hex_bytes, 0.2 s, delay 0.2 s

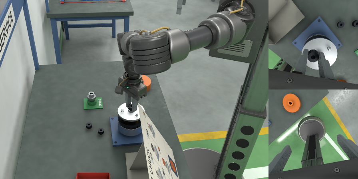R 236 547 1348, 0 100 0, 29 0 96, 110. L 16 784 909, 0 100 0, -68 0 73, 24. Base. Camera 957, 2 61 79, 100 -3 0

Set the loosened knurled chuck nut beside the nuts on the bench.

8008008008008008000009AD87992580880297FD52800800800
